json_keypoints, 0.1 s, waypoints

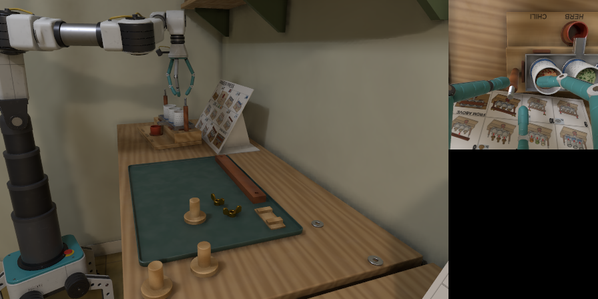R 600 -223 233, 1 0 -100, 68 73 1, 44, tips 0 -28 199, 25 14 199, -25 14 199. Base. Camera -89 -1382 426, 60 74 -32, 78 -63 1
{"arm": {"points": [597.8, -223.5, 352.7, 577.8, -246.9, 232.4, 621.2, -199.9, 233.0], "thumb": [0.0, -28.1, 199.4], "index": [24.7, 14.0, 199.2], "middle": [-25.0, 14.4, 199.4]}, "base": [0.0, 0.0, 0.000]}

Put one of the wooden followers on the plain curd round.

{"arm": {"points": [552.8, -307.6, 352.1, 533.2, -329.5, 231.9, 573.8, -285.0, 232.3], "thumb": [0.0, -26.1, 199.4], "index": [22.3, 12.9, 198.3], "middle": [-22.7, 13.5, 198.4]}, "base": [0.0, -0.4, 0.000]}
